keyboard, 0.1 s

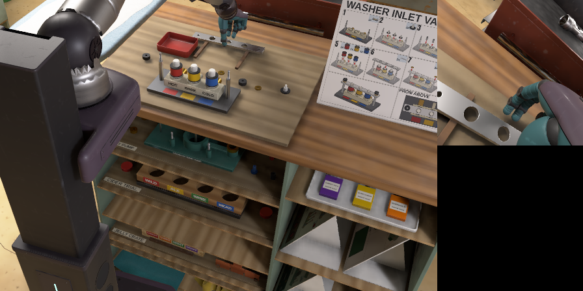R 58 933 1509, 0 100 0, 38 0 93, 43, tips 15 18 124, 24 76 125, 6 75 125, -10 41 64, -22 40 58. Base. Camera 1856, 2 68 73, 100 -3 0

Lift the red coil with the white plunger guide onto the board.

> a8 r9 s12 q2 x9 thumb 0 -3 0 index 0 1 0 ring 0 -1 1
